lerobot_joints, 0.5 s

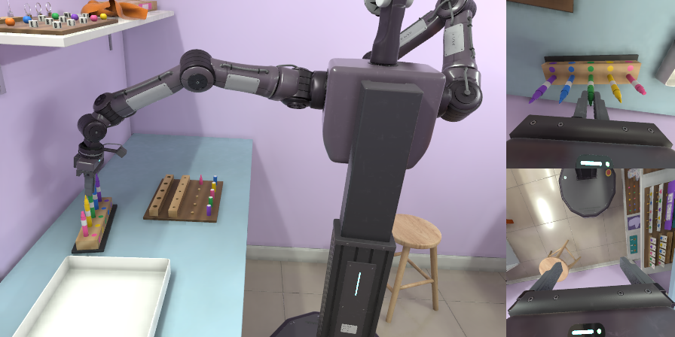R joints 144 2 -133 118 -32 33 -158, 375 -4 243, 0 0 -100, 0 100 0, 110. L joints 60 117 -125 48 -35 41 146, -94 835 140, -3 15 -99, -98 -19 0, 11. Torso joints 770. Base. Camera -1087 207 730, 90 11 -42, 14 -99 5
{"right_j1.pos": 144.3, "right_j2.pos": 1.6, "right_j3.pos": -132.5, "right_j4.pos": 117.6, "right_j5.pos": -31.9, "right_j6.pos": 33.0, "right_j7.pos": -157.7, "right_grip.pos": 100, "left_j1.pos": 59.7, "left_j2.pos": 116.8, "left_j3.pos": -125.1, "left_j4.pos": 47.8, "left_j5.pos": -34.5, "left_j6.pos": 41.4, "left_j7.pos": 145.6, "left_grip.pos": 10, "t1.pos": 770.4, "forward.pos": 0.0, "left.pos": 0.0, "turn_left.pos": 0.0}

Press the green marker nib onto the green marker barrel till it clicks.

{"right_j1.pos": 144.2, "right_j2.pos": 1.1, "right_j3.pos": -132.2, "right_j4.pos": 117.2, "right_j5.pos": -32.1, "right_j6.pos": 33.2, "right_j7.pos": -157.4, "right_grip.pos": 100, "left_j1.pos": 65.8, "left_j2.pos": 113.8, "left_j3.pos": -132.6, "left_j4.pos": 43.5, "left_j5.pos": -32.6, "left_j6.pos": 43.0, "left_j7.pos": 146.6, "left_grip.pos": 0, "t1.pos": 770.1, "forward.pos": 0.1, "left.pos": 0.0, "turn_left.pos": 0.0}
